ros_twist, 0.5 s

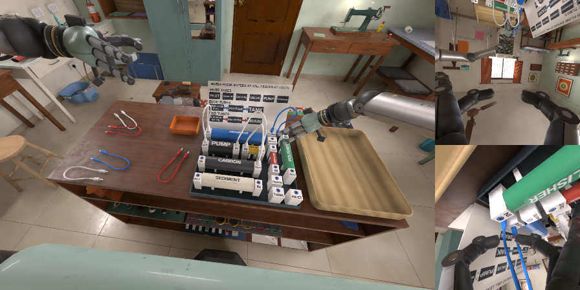R 693 -266 936, 27 59 -76, -81 56 14, 24, tips 0 -21 129, 23 103 129, 0 20 130, -23 103 129. L 536 237 1313, 23 -96 -17, 97 23 -1, 42, tips 0 31 129, 23 -100 132, 0 -29 131, -23 -100 131. Base. Head 6 50. Camera 132 8 1472, 63 6 -77, 10 -100 0

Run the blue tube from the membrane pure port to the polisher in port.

right_twist: {linear: {x: 0.040, y: 0.048, z: -0.032}, angular: {x: 0.09, y: 0.03, z: 0.31}}
right_gripper: {position: 0.024}
right_thumb: {thumb_x: 0.000, thumb_y: 0.000, thumb_z: 0.000}
right_index: {index_x: 0.000, index_y: 0.000, index_z: 0.000}
right_middle: {middle_x: 0.000, middle_y: 0.000, middle_z: 0.000}
right_ring: {ring_x: 0.000, ring_y: 0.000, ring_z: 0.000}
left_twist: {linear: {x: 0.000, y: 0.001, z: 0.000}, angular: {x: 0.00, y: 0.00, z: 0.00}}
left_gripper: {position: 0.042}
left_thumb: {thumb_x: 0.000, thumb_y: 0.000, thumb_z: 0.000}
left_index: {index_x: 0.000, index_y: 0.000, index_z: 0.000}
left_middle: {middle_x: 0.000, middle_y: 0.000, middle_z: 0.000}
left_ring: {ring_x: 0.000, ring_y: 0.000, ring_z: 0.000}
cmd_vel: {linear: {x: 0.000, y: 0.000}, angular: {z: 0.000}}
head: {pan: 0.00, tilt: 0.00}
